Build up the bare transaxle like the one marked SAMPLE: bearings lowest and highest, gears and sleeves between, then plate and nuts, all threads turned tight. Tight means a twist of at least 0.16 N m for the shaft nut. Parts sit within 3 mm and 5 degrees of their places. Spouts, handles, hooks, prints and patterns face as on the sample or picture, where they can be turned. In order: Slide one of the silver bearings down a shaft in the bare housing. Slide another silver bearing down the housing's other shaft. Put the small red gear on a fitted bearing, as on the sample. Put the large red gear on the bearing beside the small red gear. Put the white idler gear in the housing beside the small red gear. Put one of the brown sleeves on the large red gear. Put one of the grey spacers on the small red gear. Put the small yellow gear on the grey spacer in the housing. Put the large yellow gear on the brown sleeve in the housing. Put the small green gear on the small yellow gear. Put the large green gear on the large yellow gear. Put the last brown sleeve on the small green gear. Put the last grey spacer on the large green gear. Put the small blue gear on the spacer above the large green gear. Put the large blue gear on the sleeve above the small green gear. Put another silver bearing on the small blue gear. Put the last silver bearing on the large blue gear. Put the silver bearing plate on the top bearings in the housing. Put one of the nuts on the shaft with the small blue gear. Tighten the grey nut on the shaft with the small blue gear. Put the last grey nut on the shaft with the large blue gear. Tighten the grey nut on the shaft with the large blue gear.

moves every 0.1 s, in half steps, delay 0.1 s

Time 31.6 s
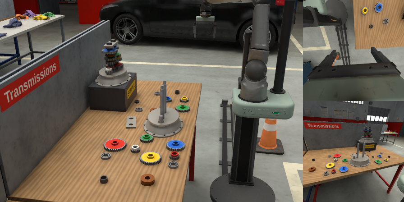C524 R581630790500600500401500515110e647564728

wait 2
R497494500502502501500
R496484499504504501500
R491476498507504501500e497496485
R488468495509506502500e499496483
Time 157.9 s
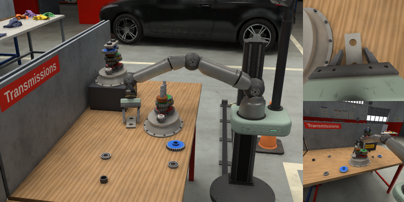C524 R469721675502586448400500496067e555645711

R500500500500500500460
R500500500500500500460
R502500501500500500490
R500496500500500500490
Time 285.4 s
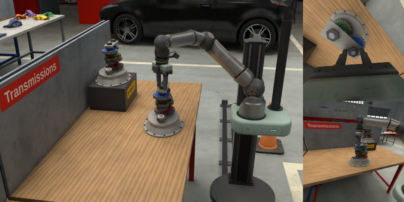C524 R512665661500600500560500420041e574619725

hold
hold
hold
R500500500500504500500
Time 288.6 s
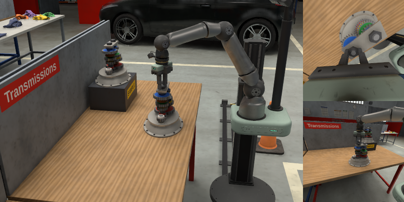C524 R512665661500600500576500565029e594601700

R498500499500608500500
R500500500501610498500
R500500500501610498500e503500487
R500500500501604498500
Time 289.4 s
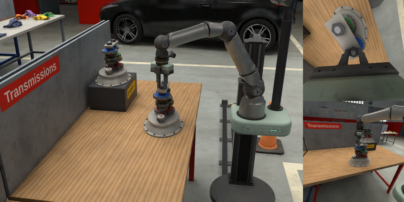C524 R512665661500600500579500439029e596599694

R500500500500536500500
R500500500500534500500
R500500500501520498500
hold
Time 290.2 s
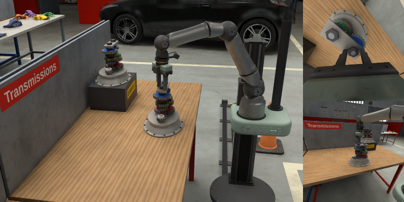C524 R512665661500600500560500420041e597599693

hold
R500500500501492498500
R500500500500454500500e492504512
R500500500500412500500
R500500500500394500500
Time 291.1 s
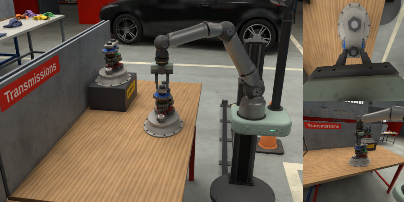C524 R512665661500600500600500505041e595600696

R500500500500390500500
R500500500500392500500
R500500500500392500500e490504521
R500500500500392500500
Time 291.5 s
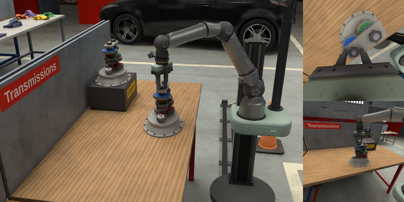C524 R512665661500600500563500578041e594601700

R500500500500392500500
R500500500501392498500
R500500500501390498500e486510522
R500500500500390500500
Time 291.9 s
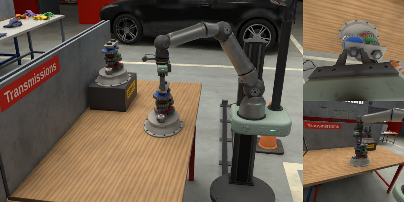C524 R512665661500600500485500599041e591602704

R500500503500392500500
R500500500500392500500
R500502500498392499500e484514525
R500502500500390500500
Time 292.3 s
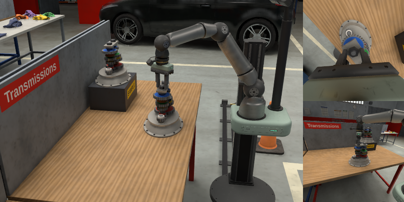C524 R512665661500600500416500555041e589604709

R500500500500390500500
R501500498500392500500e481516526
R499500502500392500500
R499500502500392500500
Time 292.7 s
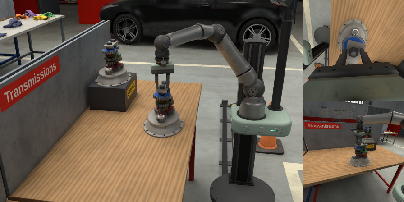C524 R512665661500600500403500474041e585607714

R501500498500390500500e479522524
R500500500500390500500
R499500502500392500500
R500500497500392500500e476528522
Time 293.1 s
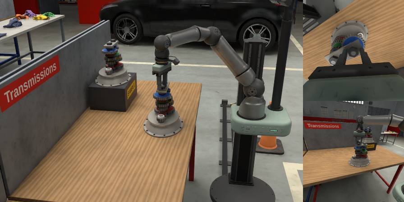C524 R512665661500600500455500411041e581612720

R500502500500392500500
R499500502498392499500
R501500498500398500500
R500502500500438500500
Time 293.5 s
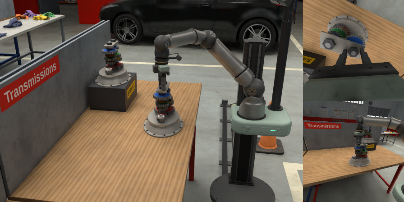C524 R512665661500600500536500407041e576618724

R502500501500480500500
hold
R500500500500500500460
hold
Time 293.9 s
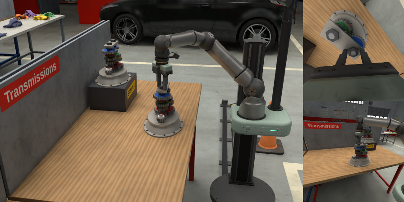C524 R512665661500600500560500420041e575619725

hold
hold
R500500500500508500500
R500500500500546500500e504494495
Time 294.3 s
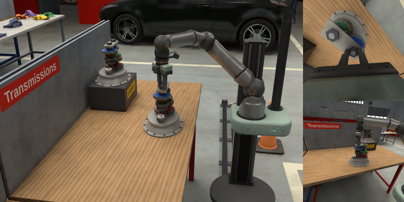C524 R512665661500600500560500420029e575619725

R498500499500588500500
R498500499500606500500
R498500499500608500500
R498500499500610500500
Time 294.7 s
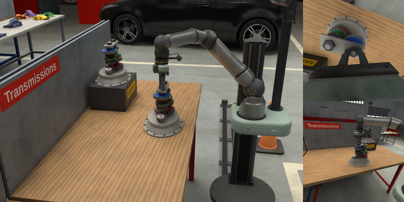C524 R512665661500600500509500400029e577616723

R498500499500610500500e520478480
R498500499500608500500
R498500499500608500500
R498500499500608500500e517482477
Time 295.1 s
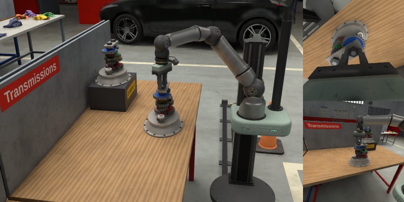C524 R512665661500600500432500427029e582610718

R498500499500610500500
R498500499500610500500
R498500499500608500500
R498500499500608500500e513490479
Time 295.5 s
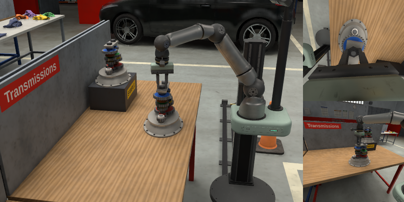C524 R512665661500600500400500502029e587606713

R498500499500610500500
R498500499500610500500
R498500499500610500500e510490479
R498500499500608500500
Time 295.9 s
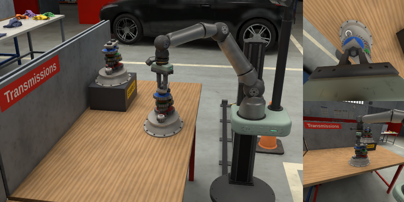C524 R512665661500600500435500576029e590603707

R498500499500608500500
R498500499500608500500
R498500499500610500500e506496484
R498500499500610500500
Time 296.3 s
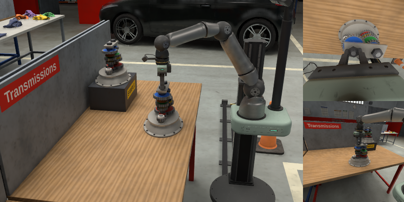C524 R512665661500600500512500599029e592601703

R498500499500608500500
R498500499500608500500
R498500499500608500500e503498487
R498500499500610500500
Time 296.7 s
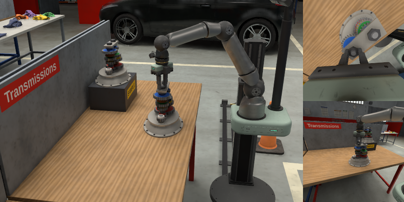C524 R512665661500600500582500558029e594600699

R498500499500610500500
R498500499500608500500
R498500499500604500500
R498500499500580500500e501500493
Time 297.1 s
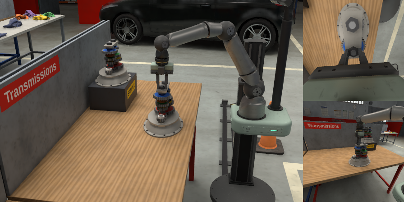C524 R512666661500600500597500478029e595600695

R498500499500554500500
R498500499500544500500
R498500499500540500500
R498500499500540500500
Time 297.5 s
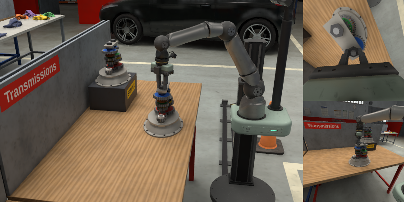C524 R512666661500600500575500434029e596600694

R498500499500540500500
R498500499500524500500
R500500500500510500500
hold
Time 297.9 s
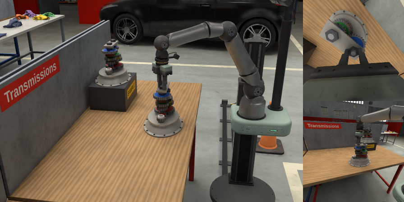C524 R512666661500600500558500419029e596599693

hold
R500500500500506500513
hold
hold
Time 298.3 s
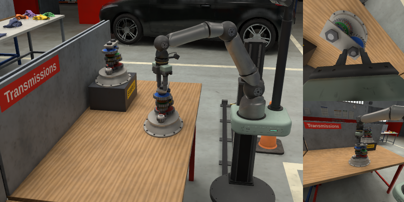C524 R512666661500600500557500418042e596599693

hold
R500486500
R500462500
R500436500
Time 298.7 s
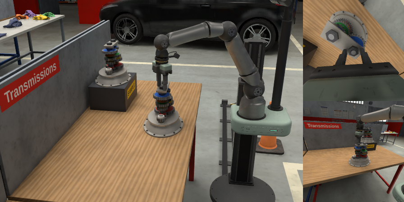C524 R512663661500600500556500417042e597599693

R500414500
R500414500e492506501
R501436498e487506502
R500464500
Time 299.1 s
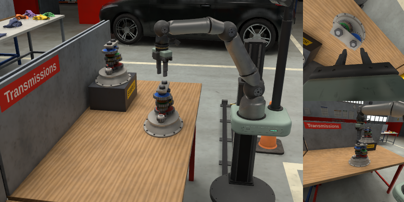C524 R512646661500600500556500417042e596600692

R500484500
hold
hold
hold
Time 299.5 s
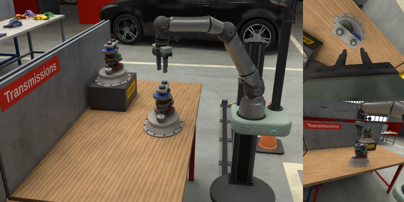C524 R512642661500600500556500417042e595600692

hold
hold
hold
hold
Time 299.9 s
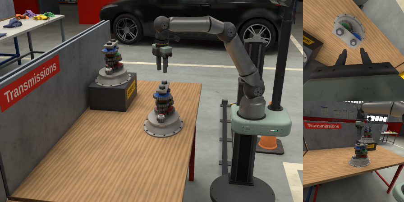C524 R512643661500600500556500417042e595600692

hold
hold
hold
hold
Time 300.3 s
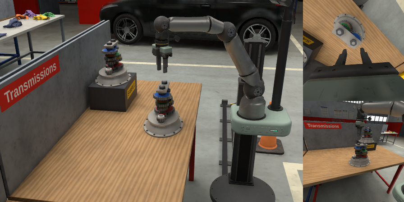C524 R512643661500600500556500417042e595600692

done
